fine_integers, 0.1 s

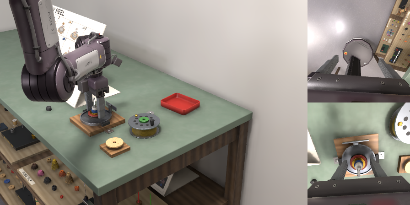R 361 -415 46, -1 0 -100, -98 -21 1, 62. L 272 142 191, 0 0 -100, 42 -91 0, 110. Base. Camera -707 -124 623, 81 -37 -45, -43 -90 -2
36089,-41525,4571,24434,-19686,-80,6188,27154,14221,19053,30647,6739,-22,11000,0,0,0

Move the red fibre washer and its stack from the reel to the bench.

36082,-41577,4580,24434,-19685,-99,3088,27156,14216,19055,30646,6737,-24,11000,0,0,0
